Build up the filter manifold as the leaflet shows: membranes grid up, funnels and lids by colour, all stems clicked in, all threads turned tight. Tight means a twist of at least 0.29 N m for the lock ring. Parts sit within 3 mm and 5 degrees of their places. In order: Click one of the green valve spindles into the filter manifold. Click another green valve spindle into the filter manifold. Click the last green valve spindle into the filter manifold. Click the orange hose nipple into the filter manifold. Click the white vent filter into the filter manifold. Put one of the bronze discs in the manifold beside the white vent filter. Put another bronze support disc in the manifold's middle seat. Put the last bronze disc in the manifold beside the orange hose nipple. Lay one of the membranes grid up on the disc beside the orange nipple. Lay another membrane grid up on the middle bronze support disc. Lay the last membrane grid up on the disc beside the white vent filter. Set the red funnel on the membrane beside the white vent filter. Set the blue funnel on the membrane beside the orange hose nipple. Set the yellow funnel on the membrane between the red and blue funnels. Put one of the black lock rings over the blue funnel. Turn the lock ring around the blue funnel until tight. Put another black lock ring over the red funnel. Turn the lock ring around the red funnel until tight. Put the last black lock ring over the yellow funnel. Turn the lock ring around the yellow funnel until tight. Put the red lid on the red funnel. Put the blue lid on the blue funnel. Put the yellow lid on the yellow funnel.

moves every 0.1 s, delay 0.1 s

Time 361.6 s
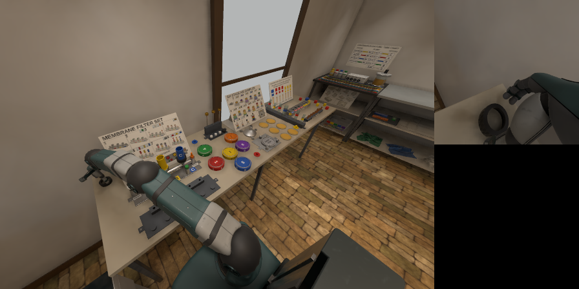C541 R341664371500600500413500549073t515502624i524591625m506591625e443591319 E462541

R497519504t500503500m500497500
R499516501t500505500
R501509500t499500500m500499500
Rm500499500
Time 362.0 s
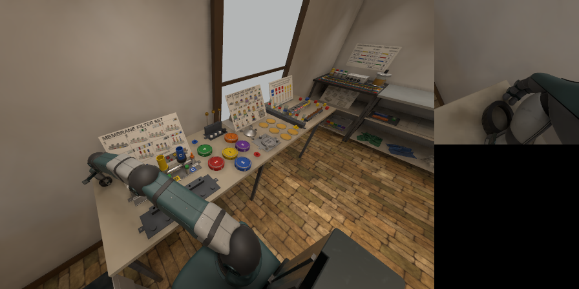C541 R340671372500600500413500549066t516507624i524588625m506588625e442596320 E462541

Rt500498500
R500500500t500505500i500494500m500495500
Rt500505500m500495500
Rt500505500i500495500m500495500
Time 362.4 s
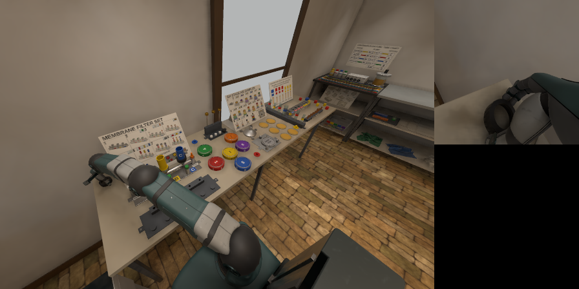C541 R340672372500600500413500549061t515509624i524585625m506585625e442597320 E462541

Rt500504500i500495500m500495500
Rt500504500i500495500m500495500
Rt500499500i500499500m501500500
Rt500504500i500499500m500499500
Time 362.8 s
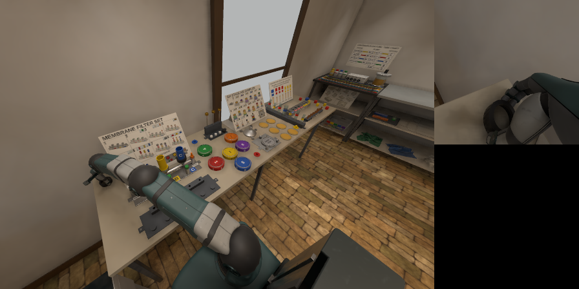C541 R340672372500600500413500549055t515511624i524580625m506581625e442597320 E462541

Rt500509499i500498500m500498499
Rt501512499i499496500m500495499
Rm500495499
Rt501511499i499493499m500493499
hold
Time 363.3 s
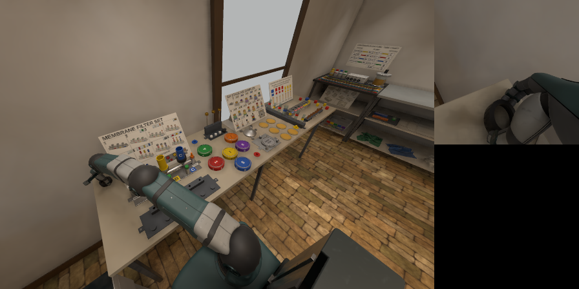C541 R340672372500600500413500549053t515513624i524581625m506582625e442597320 E462541

hold
R502486500500500500500i500495500
R505470501
R509456501
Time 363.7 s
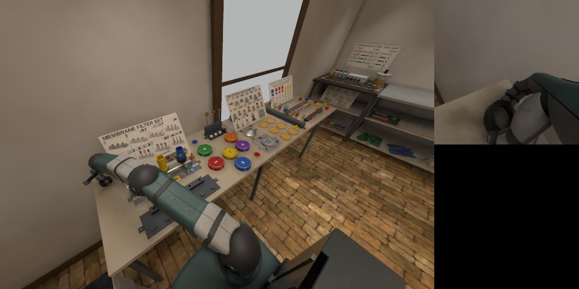C541 R340670372500600500413500549053t515513624i524580625m506581625e442595319 E462541

R511450501500501500500
R512446501
R512444502
R512445502500501499500
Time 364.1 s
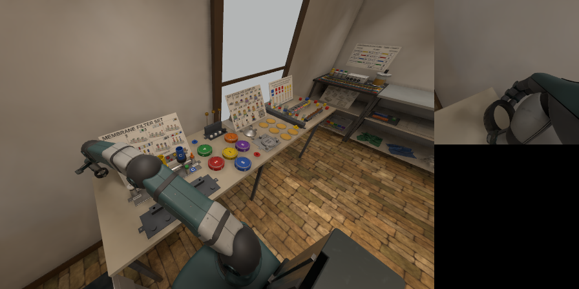C541 R344649373499600501413499550053t515513624i524580625m506581625e447581318 E462541

R512445502
R513445501499502500500
R515447502
R524457503500502500500
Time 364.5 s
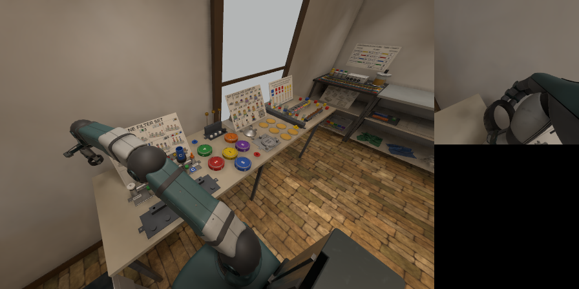C541 R350625373499600500414499552053t515513624i524580625m506581625e453572316 E462541

R535469505500503500500
R547487506500505499500
R552503506500505499500
R554513507500506499500
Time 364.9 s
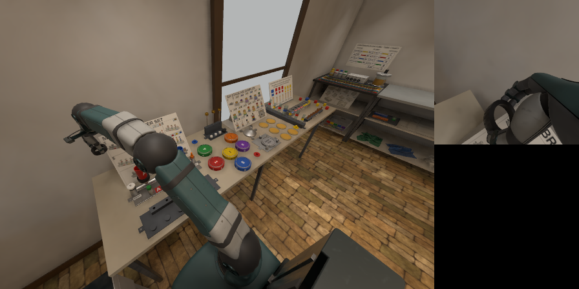C541 R364612375499600500417499556053t515513624i524580625m506581625e464558313 E462541

R555514507500507500500
R555514508500507499500
R555514508499507499500
R555515508499507499500
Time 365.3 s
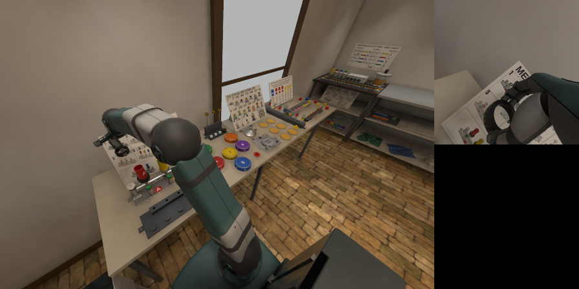C541 R387618377499600501423499563053t515513624i524580625m506581625e479546307 E462541

R555514508500508499500
R555514508500508499500
R552514508500508499500
R543514507500507499500
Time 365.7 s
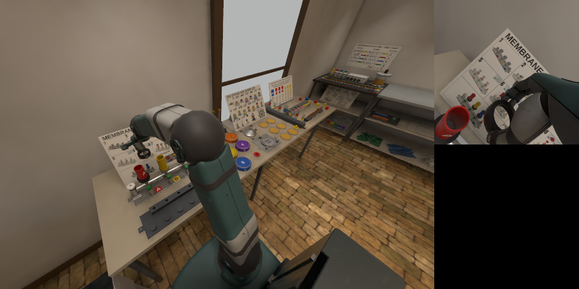C541 R410624380499600500430499572053t515513624i524580625m506581625e491540303 E462541

R532512506500505499500
R518507504500503499500
R508502502
hold
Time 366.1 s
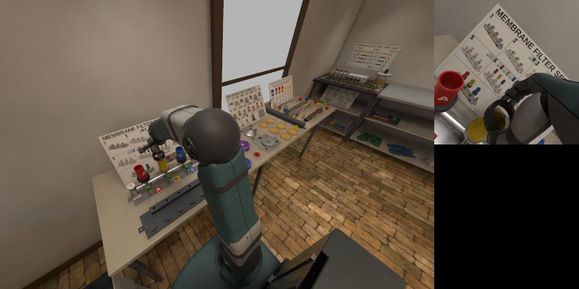C541 R424629382500600500436499577053t515513624i524580625m506581625e496538300 E462541

hold
hold
hold
R499502501
R499504501
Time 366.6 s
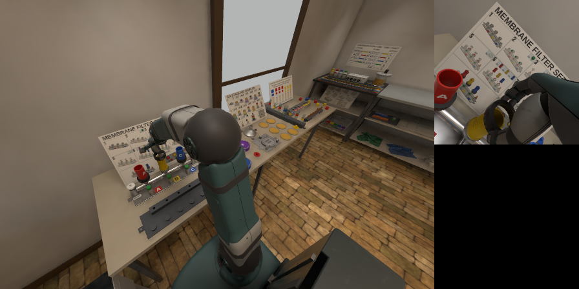C541 R425629382500600500436500577053t515513624i524580625m506581625e496538301 E462541

R500506501
R500508500
R500511500
R500513500
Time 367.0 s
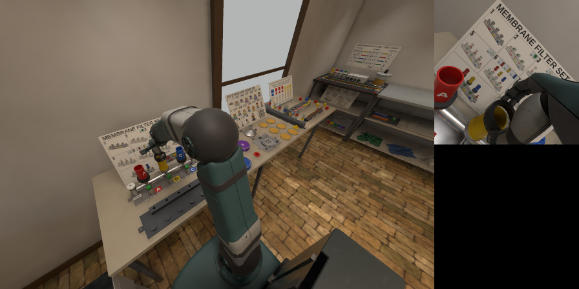C541 R424632382500600500436500577053t515513624i524580625m506581625e495538302 E462541

R500508500
hold
hold
R500510500
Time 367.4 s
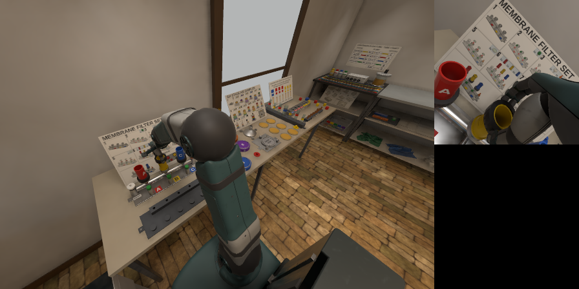C541 R424635382500600500436500577053t515513624i524580625m506581625e495539303 E462541

R500520500
R500525500
R500524500
R500520500
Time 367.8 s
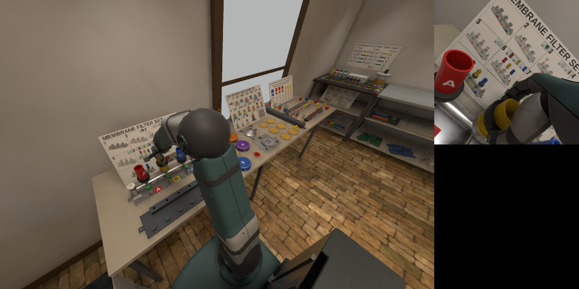C541 R424643382500600500436500577053t515513624i524580625m506581625e492540305 E462541

R500516500
R501512500
R500509500
R500507500
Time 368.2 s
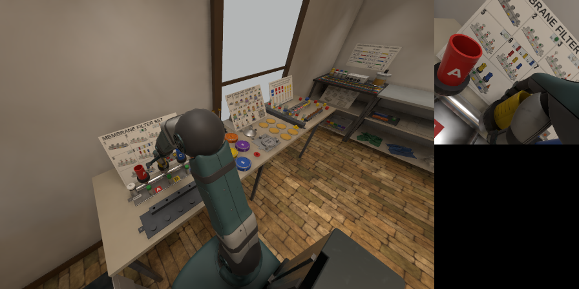C541 R424649382500600500436500577053t515513624i524580625m506581625e490542309 E462541

R500506500
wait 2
Rt501508499i499495499m500496499
Rt500503500i500498500m500499500
Rt500499500i500501500m500501500
Rt500497500i500503500m500503500
Rt500495500i500505500m500504500
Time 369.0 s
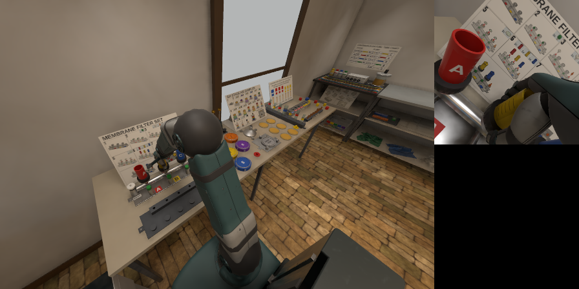C541 R424651382500600500436500577054t516512624i525581625m507582625e489543310 E462541

hold
hold
hold
R501499501501501501500t499500500i499500500
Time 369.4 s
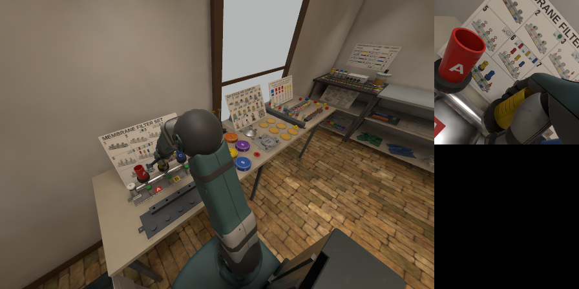C541 R424651382500600500436500577063t516507624i525586625m507586625e489543310 E462541

R503497507505502505500
R504495511509502507500
R493498501505499503500
R480501489498495498500
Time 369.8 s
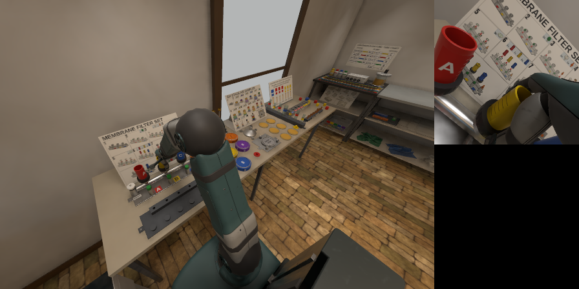C541 R425650385494599508438490578065t515506624i524586625m507586625e490542309 E462541

R470502492495494496500t501504500
R469501497496495497500
R482499482497495498500t502507501
R499497464497495498500t501507501
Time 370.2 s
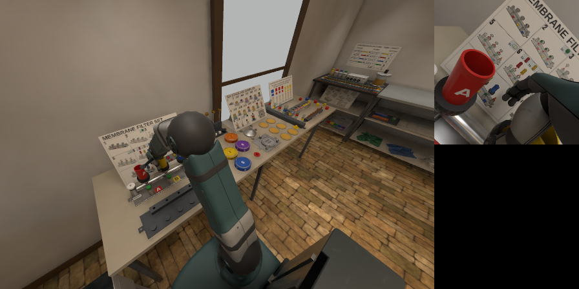C541 R414651381498600502432497573065t515505624i524586625m507586625e485545311 E462541

R518498465498498498500t500502500
R529502481498502498500t499499500
R519502505497504497500
R506500525496505496500
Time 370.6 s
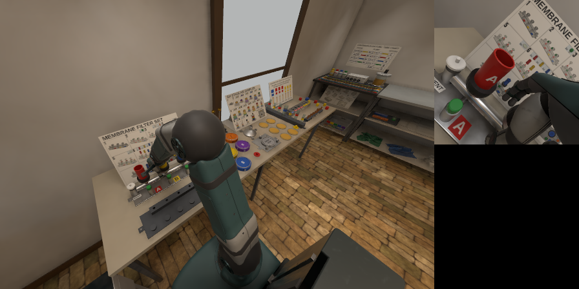C541 R422651370501600499431501572062t515509625i524586625m507586625e490541304 E462541

R515500535497507497500
R534500535499510499500m497497500
R542501517501509501500
R537502502504507503500m498494500
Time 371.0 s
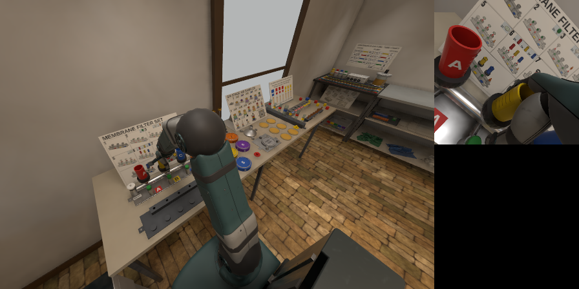C541 R430650382503600496439505579067t515508625i525593625m506588625e490542308 E462541

R520499511507505505500i499489501m500499500
R501497529509503506500i500488501
R480499530508499505500i500495500m501501500
R467500516507496504500i501500500
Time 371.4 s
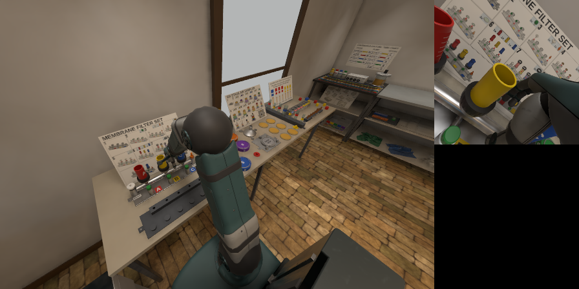C541 R434650390495600506444492583062t515508625i523584626m506585625e494541309 E462541

R475500494504495503500i501502500
R488500477501495500500
R486501473497494498500
R476502478494494496500t506502500i500501500
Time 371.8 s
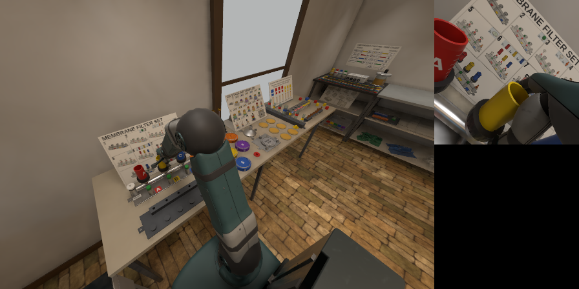C541 R425650387493599510438488578064t510506624i524585626m507586625e490543310 E462541

R469503490494495496500t507503500
R469502496496495497500t506506500
R482499481497495497500t504508500
R499497464497495498500t501507500
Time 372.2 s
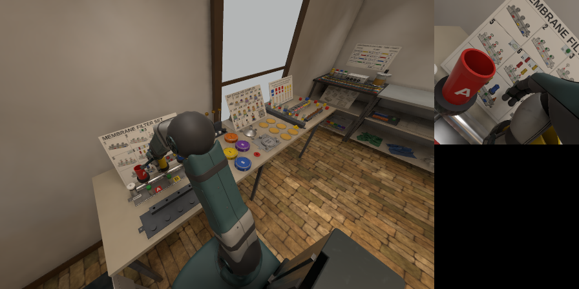C541 R414651381498600502432497573064t517507624i524586626m507586625e485545311 E462541

R519498465498498499500t498501500
R529502481498502498500t497498500
R519503505497504497500
R506500525496505496500
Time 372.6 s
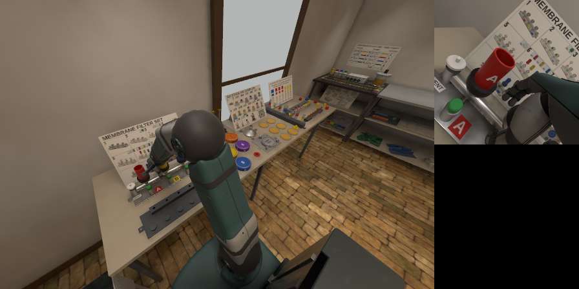C541 R422651370501600499431501572062t516509624i524586626m507586625e490541304 E462541

R515500535497507497500
R534500535499510499500m497497500
R542500517502509502500
R538502498503506503500i498493500m498494499
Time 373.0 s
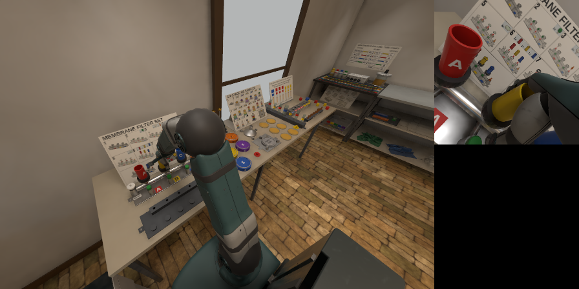C541 R430651382503600496439505579067t515508624i525593625m506588626e490542309 E462541

R523501493503503502500i498489501m500499500
R509500496i500486501
Ri501488500
R500500499i502490500
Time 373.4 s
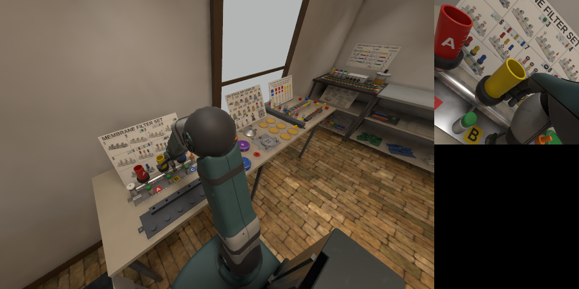C541 R437651381500600500443500582064t515508624i522587625m506585625e495540306 E462541

hold
R498499507502500501500i502495500
R494497524505502503500i502497500
R485497532508501505500i501500500
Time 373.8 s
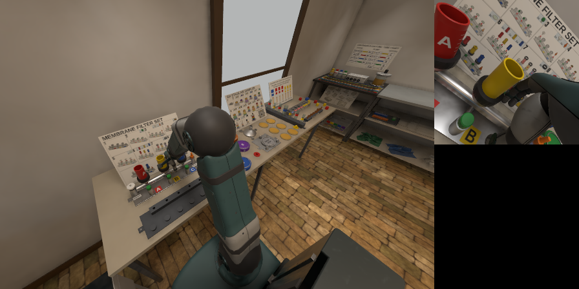C541 R437651384499600502443498582060t515508624i524580625m506585625e495540307 E462541

R471499524508498505500i500505500
R468500506506495504500i500506500
R480501485503495502500
R488501474499495500500
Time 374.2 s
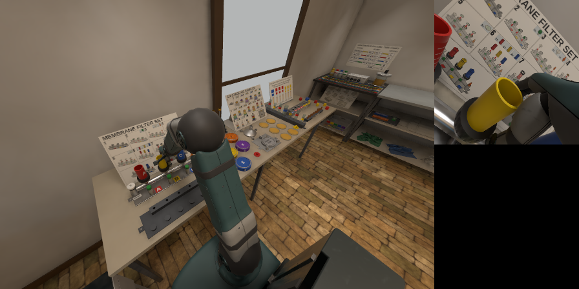C541 R427650391493599511441487580063t512507624i524584625m506585625e490544312 E462541

R482501474496494497500t505501501
R473503482494494495500t506502501
R468503494495495496500t506504501
R473500492496495497500t505507501
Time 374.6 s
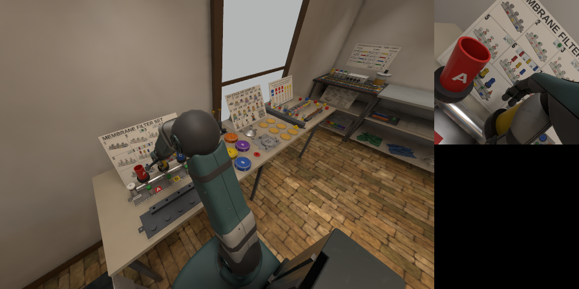C541 R419651382497600504434495575068t514503624i524585625m506585625e488543310 E462541

R488498473497495497500
R507497463498496498500t500504500
R525500470498500499500t498500500
R527503490498503498500
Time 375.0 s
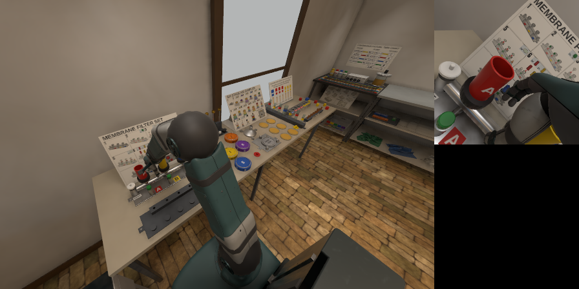C541 R417651372500600501429499571061t518510625i524585625m506585625e487543307 E462541

R513502514496504497500t498498500
R508500529496506496500
R523500536497509498500
R539501529500510500500
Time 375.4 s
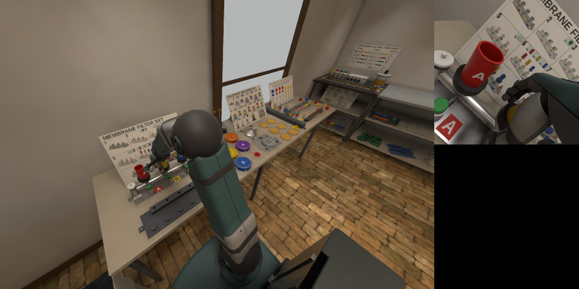C541 R424651378504600496435505575065t516508625i524585625m508591625e489542307 E462541

R542502510503508502500i499498500m498492499
R532501504505506503500i498491501m499495500
R515500518508504505500i498488501m500499500
R493498530509502506500i499490500m500501500
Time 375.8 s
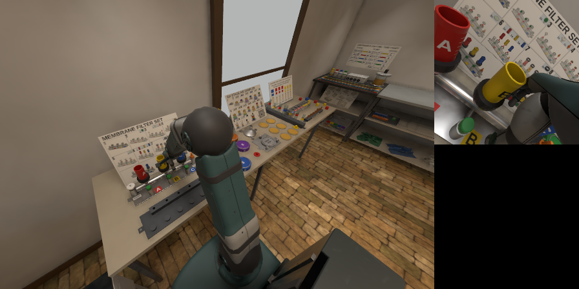C541 R436651384499600501443499582064t515508625i524588625m506584625e494541308 E462541

R473499526508498505500i500498500
R469500507506495504500i501502500
R481500486503495502500
R488501475499495499500
